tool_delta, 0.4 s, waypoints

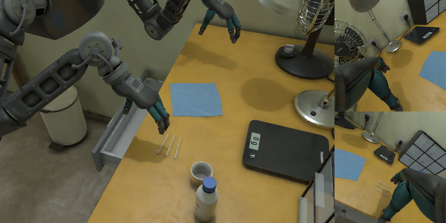R -59 565 539, 0 100 0, 92 0 -40, 96, tips 15 -12 123, 21 106 124, 4 106 125, -13 107 122. L 170 531 891, 0 100 0, -92 0 40, 96, tips 15 12 123, 21 -106 124, 4 -106 125, -13 -107 122. Base. Camera 1561, 0 71 70, 100 0 0

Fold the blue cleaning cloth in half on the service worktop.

R500500500 L500500500500500500500 B417493456
